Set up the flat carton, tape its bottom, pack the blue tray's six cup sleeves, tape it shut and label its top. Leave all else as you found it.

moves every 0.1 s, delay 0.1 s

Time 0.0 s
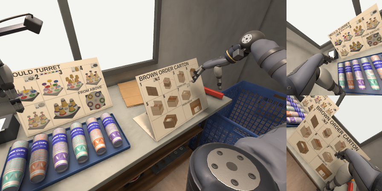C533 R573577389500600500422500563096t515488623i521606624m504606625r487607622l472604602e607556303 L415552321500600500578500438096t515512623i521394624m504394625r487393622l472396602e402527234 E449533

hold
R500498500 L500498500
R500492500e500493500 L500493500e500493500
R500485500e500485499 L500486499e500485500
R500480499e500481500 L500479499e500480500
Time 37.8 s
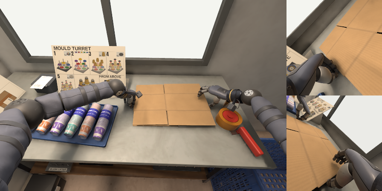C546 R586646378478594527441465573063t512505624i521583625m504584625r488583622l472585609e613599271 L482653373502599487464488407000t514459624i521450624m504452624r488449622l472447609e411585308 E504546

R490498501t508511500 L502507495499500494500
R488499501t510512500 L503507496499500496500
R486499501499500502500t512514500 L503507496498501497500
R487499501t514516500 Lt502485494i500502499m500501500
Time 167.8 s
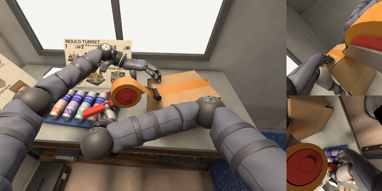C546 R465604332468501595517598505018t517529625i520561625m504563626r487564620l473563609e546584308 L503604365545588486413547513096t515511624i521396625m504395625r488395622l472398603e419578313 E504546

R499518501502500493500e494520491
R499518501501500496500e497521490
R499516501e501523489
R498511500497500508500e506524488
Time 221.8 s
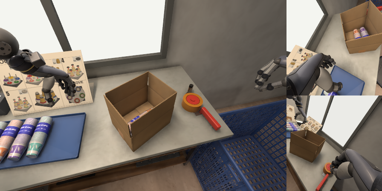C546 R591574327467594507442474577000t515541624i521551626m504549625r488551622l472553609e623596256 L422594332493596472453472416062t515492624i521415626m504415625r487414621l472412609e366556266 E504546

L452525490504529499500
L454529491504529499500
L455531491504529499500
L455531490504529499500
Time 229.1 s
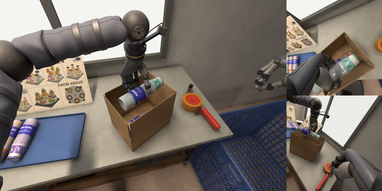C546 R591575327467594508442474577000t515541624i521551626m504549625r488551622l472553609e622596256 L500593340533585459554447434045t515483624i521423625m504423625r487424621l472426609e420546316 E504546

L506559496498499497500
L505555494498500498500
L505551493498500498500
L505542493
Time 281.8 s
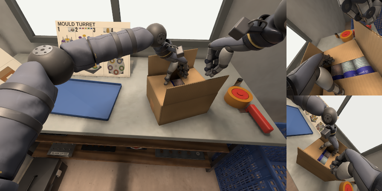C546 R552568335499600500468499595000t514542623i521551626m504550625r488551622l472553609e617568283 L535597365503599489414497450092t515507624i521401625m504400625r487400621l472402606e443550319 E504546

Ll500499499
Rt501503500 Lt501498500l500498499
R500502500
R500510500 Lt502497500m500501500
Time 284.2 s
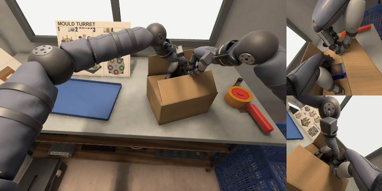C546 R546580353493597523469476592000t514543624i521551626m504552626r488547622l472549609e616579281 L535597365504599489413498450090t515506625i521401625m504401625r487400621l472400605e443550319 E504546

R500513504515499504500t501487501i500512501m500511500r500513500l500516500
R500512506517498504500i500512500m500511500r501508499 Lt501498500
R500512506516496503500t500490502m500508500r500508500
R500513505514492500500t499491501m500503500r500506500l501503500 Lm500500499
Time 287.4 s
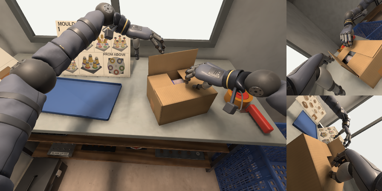C546 R548593351485584552425456549019t514530624i521564625m504564625r488565621l473567609e629577260 L506579384533594510406533507096t515511623i521397625m504396625r487395621l472397603e429559318 E504546

L507510483
L507503476
L508505475
Rt510478501 L509509476500501500500
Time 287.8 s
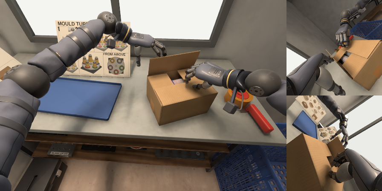C546 R548592351485584552425456549020t515530624i521564625m504564625r488565621l473567609e629577260 L508583377533594510406532506096t515511623i519399625m504396625r487395621l472397603e423562317 E504546

L510513476i503496499
L510517478i503495498
L509520480i504495498
Rt509480502 L506522481i504495498e490509495
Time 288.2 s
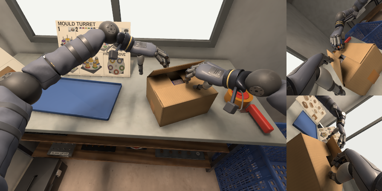C546 R548592351485584552425456549021t516528624i521564625m504564625r488565621l473567609e630577260 L510588367534594511406533506096t515511623i518398625m504396625r487395621l472397603e417566315 E504546

L503523482i505494498e490508495
Rt508481502 L501522482498501500500e488510493
L498521481496501498500i506496499
Rt508482503 L497518480492501495500i506497499
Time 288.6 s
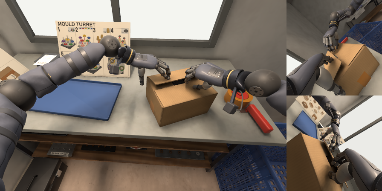C546 R548592351485584552425456549021t516528624i521564625m504564625r488565621l473567609e629577261 L511596359535593509406534505096t515511623i520394624m504396625r487395621l472397603e411570312 E504546

L497514481489500492500i505499500
L498512484490500493500i502501500
Rt508482502 L498512489492501495500i498501500
Rt508482502 L499512495i496502501m502504501
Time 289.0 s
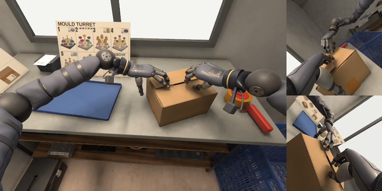C546 R548592351485584552425456549020t516529625i521564625m504564625r488565621l473567609e629577261 L510601351545589497411545500096t515511623i525394624m503392624r487395621l472397603e406578308 E504546

Rt507482502 L501511499498500500500m502505502
L501508501i498502501m502506502
Rt506482502 Lm502507502
Li499503501
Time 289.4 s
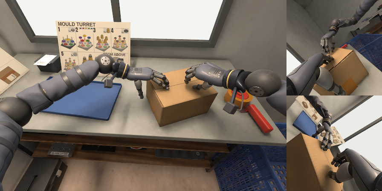C546 R548592351485584552425456549020t516529624i521564625m504564625r488565621l473567609e629577261 L510603350548588495412548499096t515511623i522394624m503392625r487394621l472397603e405581307 E504546

Rt506483502 Lm502509502
R501509501t506477501i500506500m500506500r500506500l500506500 Li499503501
R501498502t506466499i500514500m500513500r500510500l500513500 Li499504501m502510501
R501485502t506461497i500516500m500514500r500516500l500515500 Lm502511501
R502474501t504465496m500511500l500511500
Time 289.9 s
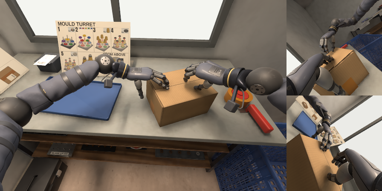C546 R548590351485585551425457550045t518514625i521573625m504573625r488573622l473576610e629577261 L510602350548588495412548499096t515511623i522395624m504392625r487395621l472397603e405581306 E504546

R501469500t499487497 Li498504501m501511502
R499473500t495513502r500502500 Lm501511502
R499483501t495520503 Lm501512502
R500493501t497518502
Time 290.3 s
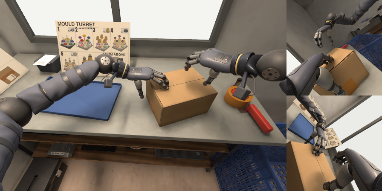C546 R548579351485585551425457550067t517499624i521581625m504581625r488582622l473584610e629573264 L510602350548588495412548499096t515511623i521396624m504393625r487395621l472397603e405581306 E504546

Lm501513502
R500500501 Li499504501
Lm501513502
hold
R501502501499501500500e501497499 Li500505501m501514502
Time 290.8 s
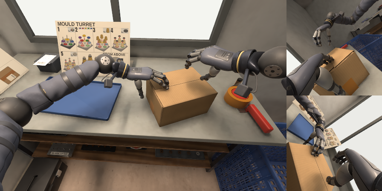C546 R548577351485585551425457550054t515512625i521581625m504581625r488582622l473584610e628573264 L510602350548588495412548499096t515511623i521396625m504394625r487395621l472397603e405581306 E504546

R503505502496503501500e501495500 Li500506501
R506508503492506501500e500495502 Li499508502
R509511504488509502500e499493504 Li499510503
R513514505484513502500e499491505 Li499511503m500514502
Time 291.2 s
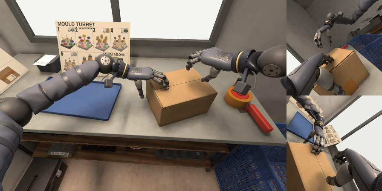C546 R550580352487589544429460558054t515512625i521581625m504581625r488582622l473584610e629571264 L510602350548587495412548499096t515511623i521398625m504395625r487395621l472397603e405582306 E504546

R517517505481517502500e499490506
R520518506480520503500e498488507
R525517506479525503500e499486506
R530516505479530502500e500484504 Li500510502
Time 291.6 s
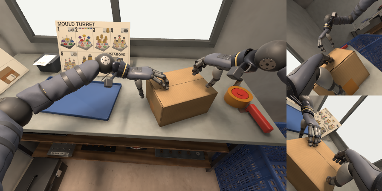C546 R558588353491598520451478584054t515512625i521581625m504581625r488582622l473584610e628567267 L510602350548587495413548499096t515511623i520399626m504396626r487395621l472397603e405581306 E504546

R535514504480534502500e498483506
R539511503481537501500e499482504
R542508502484541500500e499481505 Li500510502
R545504501487543499500e498480503 Li501510502m501512501e501499501
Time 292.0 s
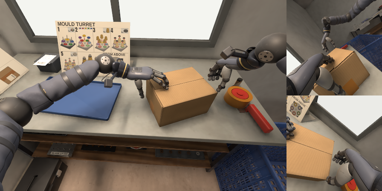C546 R574594353491599494502506600054t515512625i521581625m504581625r488582622l473584610e628560269 L510602350548587495412548499096t515511623i520400626m504396626r487395621l472397603e405582306 E504546

R547500498490544498500e498480502
R548495496493545496500e497480503 Li500511502
R548492495496544494500e498482501
R546489493499542494500e498482500 Lm500511500
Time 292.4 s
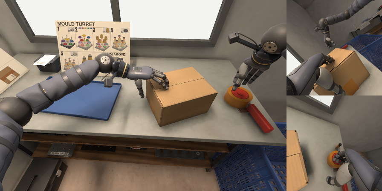C546 R595592351488599488565517574054t515512625i521581625m504581625r488582622l473584610e627551269 L510602350549587495413549499096t515511623i521400626m504397626r487395621l472397603e405581306 E504546

R543487491501539493500e498483499 Li500510502
R538486489502535492500e498485499
R532487489502530493500e498488500
R527488491502524494500e499490498 Lm500510501
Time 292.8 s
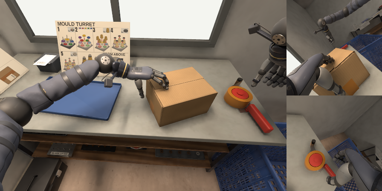C546 R614587347493600496596508527054t515512625i521581625m504581625r488582622l473584610e627544268 L510602350548587495413548499096t515511623i521400626m504397625r487395621l472397603e405581306 E504546

R521490493502519494500e499493499
R513492495502513495500e499494499
R507496498501507497500
Lm500509501
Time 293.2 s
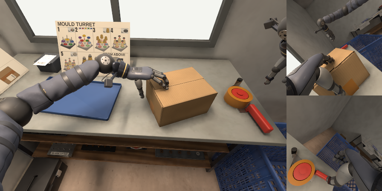C546 R622583344499600500600501503054t515512625i521581625m504581625r488582622l473584610e626540268 L510602350548587495413548499096t515511623i521400626m504397625r487395621l472397603e405581306 E504546

hold
R499501501
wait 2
Lm500509501
Li501511502m500508501
R498501501
Lm500508502
R499500501
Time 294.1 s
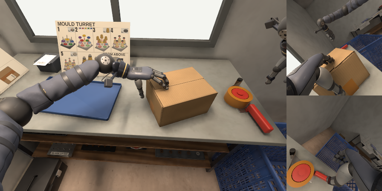C546 R623583343500600500600500501054t515512625i521581625m504581625r488582622l473584610e626540268 L510602350548587495413548499096t515511623i521400626m504396625r487395621l472397603e405581306 E504546

hold
Li500511502
R500509501
R500524501 Lm499508501
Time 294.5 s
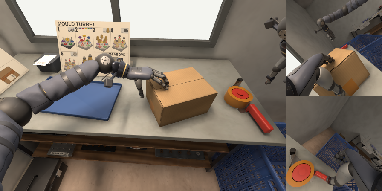C546 R623583343500600500600500501054t515512625i521581625m504581625r488582622l473584610e626540268 L510602350548587495413548499096t515511623i521400626m504396626r487395621l472397603e405581306 E504546

R500536501
R500542501
R500544500e502512500 Lm500507501
R500543500e501511501
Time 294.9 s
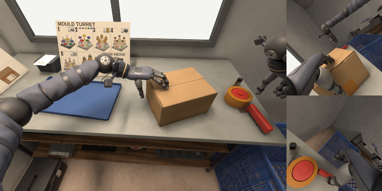C546 R623599343500600500600500501054t515512625i521581625m504581625r488582622l473584610e627545268 L510602350548587495413548499096t515511623i521400626m504396626r487395621l472397603e405581306 E504546

R501536501e500509502
R500525501e500509502
R500513501e500505501
R500506500 Lm499507500
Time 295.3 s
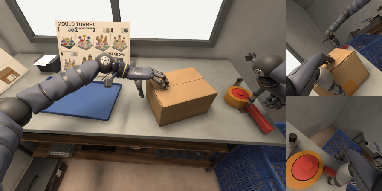C546 R623613343500600500600500501054t515512625i521581625m504581625r488582622l473584610e627550269 L510602350548587495413548499096t515511623i521400626m504396626r487395621l472397603e405581306 E504546

hold
Li500511502
Rt500499500i500499500m500499500r500499500l500501500 Lm499506501
R499504501t500503500i500495500m500495500r500495500l500497499
R499511500 Lm500506501
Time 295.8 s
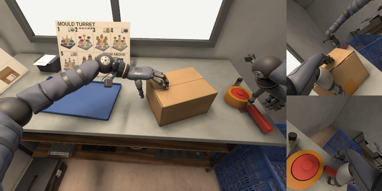C546 R623613343500600500600500501054t515512625i521581625m504581625r488582622l473584610e627550269 L510602350548587495412548499096t515511623i521400626m504396625r487395621l472397603e405581306 E504546

R499516499t500504500i500495500m500495500r500495500l500497500
R499518500t499504500i500495500m500495500r500495500l500494500
R499517500t499504500i500495500m500495500r500495500
R500515500t500505500i500495500m500495500r500495500
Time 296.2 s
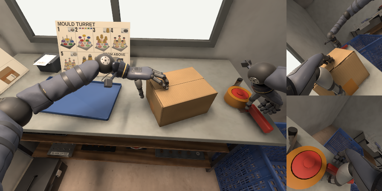C546 R623620343500600500600500501042t515517625i521573625m504574625r488575622l473578609e627552270 L510602350548587495412548499096t515511623i521399625m504396625r487395621l472397603e405581306 E504546

R500510501t500506500i500495500m500495500r500495500l500495500
Rt500505500i500495500m500495500r500495500l500495500
Rt500506500i500495500m500495500r500495500l500495500
Rt500506499i500495500m500495500r500495500l500495500
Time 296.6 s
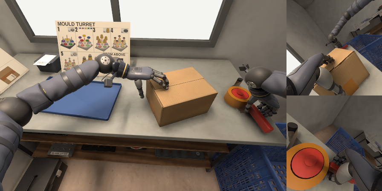C546 R623624343500600500600500501030t515523625i521567625m504568625r488568622l473571609e627554271 L510602350548587495412548499096t515511623i521399625m504396625r487395621l472397603e405581306 E504546

Rt500506499i500495500m500495500r500495500l500495500
Rt500506500i500495500m500495500r500495500l500495500
Rt500504500i500494500m500494500r500495500l500495500
Rt500506499i500496499m500498499r500494500l500493500
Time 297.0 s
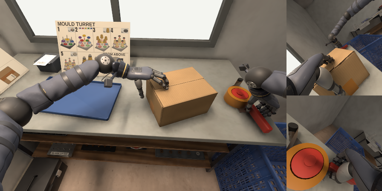C546 R623623343500600500600500501020t515528625i521562626m504562626r488563622l472565609e627554271 L510602350548587495412548499096t515511623i521399625m504396625r487395621l472397603e405581306 E504546

Rt502518494i499492497m500496498r500497499
Rt503530488i499487494m500494496r500496498 Lm500506501
Rt503531487i499486494r500495498
Rt503531487i499483494m500491497r501496499l501498500 Lm500506502
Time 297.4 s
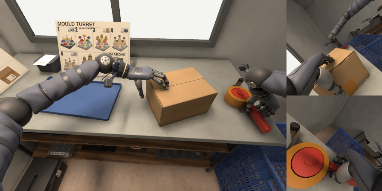C546 R622624343500600500600500501017t516530624i521561625m504561625r487561622l472560609e627554271 L510602350548587495412548499096t515511623i521399625m504396625r487395621l472397603e405581306 E504546

hold
Rl501498499 Li499512502
Ri500482493r500496498l500498499 Lm499506501
hold
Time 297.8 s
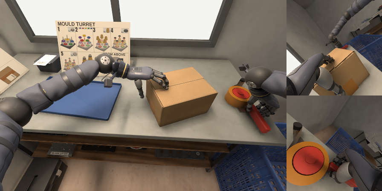C546 R623624343500600500600500501016t516530624i520561626m504561626r488560622l472559609e627554271 L510602350548587495413548499096t515511623i521400626m504396626r487395621l472397603e405581306 E504546

R501500501 Li500511502
hold
hold
R501500502500499500500t501530487
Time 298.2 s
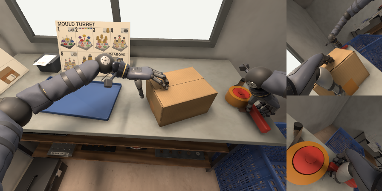C546 R623624343500600500600500501016t516530624i521561626m504561626r487560621l472559609e627554271 L510602350548587495413548499096t515511623i520400626m504396626r487395621l472397603e405581306 E504546

R506500504500493500500 Lm500505501
R511499507499485499500
R515498509499480499500
R517497511499477499500e506496488
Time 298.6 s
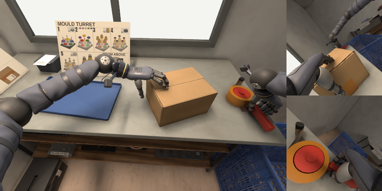C546 R626623345501600499599499516016t517530624i521562626m504561625r487560621l472558609e628554268 L510602350548587495413548499096t515511623i521400625m504396626r487395621l472397603e405581306 E504546

R517497513499476498500t499530488m501492496r500498500
R515496514499476498500
R514496515499477498500 Lm500505500
R513496516499477499500
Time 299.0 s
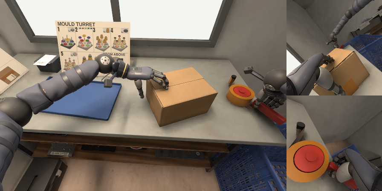C546 R634622350504600498587497550016t517530624i521562626m504560625r487559622l472558609e630553263 L510602350548587495413548499096t515511623i521400625m504396626r487395621l472397603e405581306 E504546

R511496516499476499500 Li501511502
R509496517499476498500t498530488r501497499 Lm500505501
R509496518499476498500
R508496518499476499500
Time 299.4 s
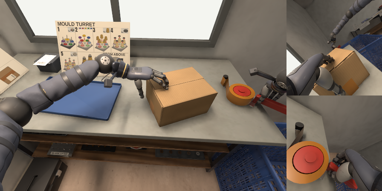C546 R639621357508600499563496577016t517530624i521561626m504560625r488559621l472558609e631553261 L510602350548587495412548499096t515511623i521399625m504396625r487395621l472397603e405581306 E504546

R506495518499477499500e497496507
R504495519498477498500 Li500511502
R502495519498476498500
R502497518499476498500
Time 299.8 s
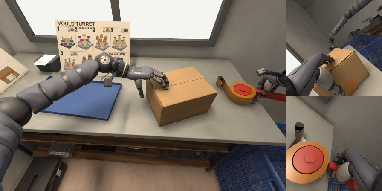C546 R642618365510599500532497595016t517530624i521561625m504560625r488559621l472558609e630552264 L510601350548587495412548499096t515511623i521399625m504395625r487395621l472397603e405581306 E504546

R500496518499476498500t497531487m500493497r500498500
R498496517498476498500 Li499511502
R496496517499476498500
R496497516501477498500
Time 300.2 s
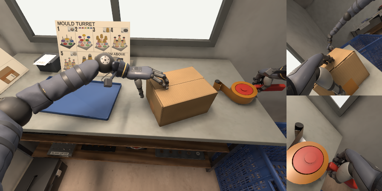C546 R642617373513599502497498600016t516530624i521561625m504560625r488559622l472558609e627555270 L510601350548587495412548499096t515511623i521399625m504396625r487395621l472397603e405581306 E504546

R494496511508481498500
R491494505516485498500
R490490501520488498500r500496499
R488487501520488498500
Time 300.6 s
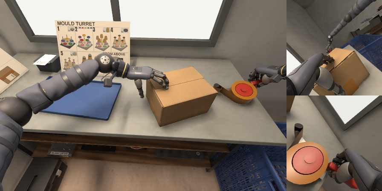C546 R639615378513597522470482594016t516530624i521561625m504560625r488559622l472558609e627560270 L510601350548587495412548499096t515511623i521399625m504396625r487395621l472397603e405581306 E504546

R486486502520488498500
R486486502521489499500
R486487501521489499500 Lm500505502
R485488501520489499500
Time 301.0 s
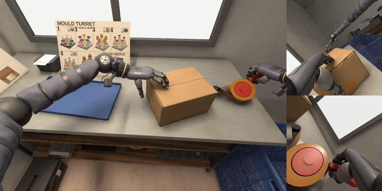C546 R633608380509584553454456577016t515529624i521561625m504560625r487560622l472559609e631566260 L510601350548587495412548499096t515511623i521399625m504396625r487395621l472397603e405581306 E504546

R484488502520489499500
R483489502521488499500
R483490502522488499500
R484491501522489499500e484540502
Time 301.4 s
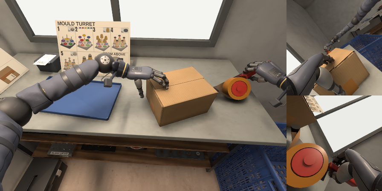C546 R625603381499564577442437551016t515529624i521560625m504560625r487560622l472559609e631578255 L510601350548587495413548499096t515511623i521399625m504395626r487395621l472397603e405581306 E504546

R484491501521490499500i499484494m501493498r501494498l501498500e479541506
R484489500521490499500e476538511
R484480500521489499500e477530516 Li500511502
R483471500521489499500e478520520 Lm499506500
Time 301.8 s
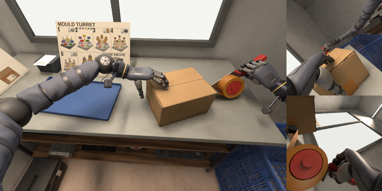C546 R617598381486536592435427519016t514528624i521559625m505560625r488560622l472560609e622596258 L510602350548587495413548499096t515511623i521399625m504395626r487395621l472397603e405581306 E504546

R483464500521489499500i499486495m500495498l500497499e477514525
R483464500520490499500e476509528
R486470501515492499500e481503525
R490478501511494500500e487499519
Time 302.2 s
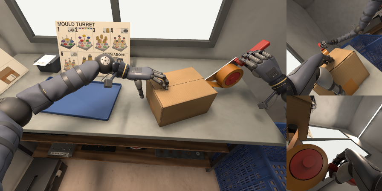C546 R610583381472507596432428485016t514528624i520559625m505560625r488560622l472559609e612603268 L510602350548587495412548499096t515511623i521400625m504396625r487395621l472397603e405582306 E504546

R495488500506496500500e493499511
Lm500506501
hold
R500500501499500501500
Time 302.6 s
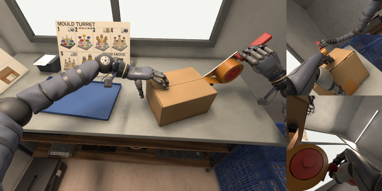C546 R608578380467500594433430476016t514528624i520559625m505560625r488560622l472559609e608603273 L510602350548587495413548499096t515511623i521399625m504396625r487395621l472397603e405581306 E504546

hold
R500501501
R502508502498501504500
R503515504496501508500e489509503
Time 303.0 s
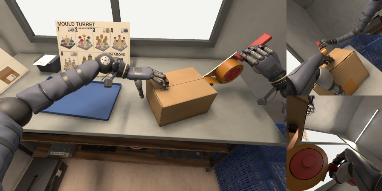C546 R608579381467500595434429477016t514528624i520559625m505560625r488560622l472559609e608603273 L510602350548587495412548499096t515511623i521399625m504395625r487395621l472397603e405581306 E504546

R504518504495501509500t501532487e488510503
R504517503495501510500e492508501
R504517502495501512500
R503516502494501514500 Lm500506502
